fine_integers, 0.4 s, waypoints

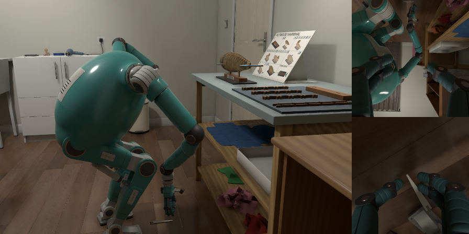R 255 -200 149, 4 -15 -99, -66 -75 9, 24, tips 0 -21 145, 12 20 146, -12 20 146. L 375 330 717, -22 -86 -46, 97 -25 1, 60, tips 0 39 146, 12 -38 147, -12 -38 146. Base. Camera -271 -1520 1017, 38 89 -24, 92 -39 -1
25455,-19983,14930,28179,-10566,1454,2380,0,-2096,14528,1151,1985,14619,-1151,2003,14645,37467,33025,71746,17840,13704,-10694,5950,0,3889,14564,1151,-3758,14669,-1151,-3786,14631,0,0,0

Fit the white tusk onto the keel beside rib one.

23725,-19547,13562,30956,-5460,35,2415,0,-2129,14537,1152,2016,14629,-1151,2017,14653,37466,33028,71749,17841,13703,-10694,5983,0,3957,14537,1151,-3776,14665,-1151,-3796,14624,0,-24,-1
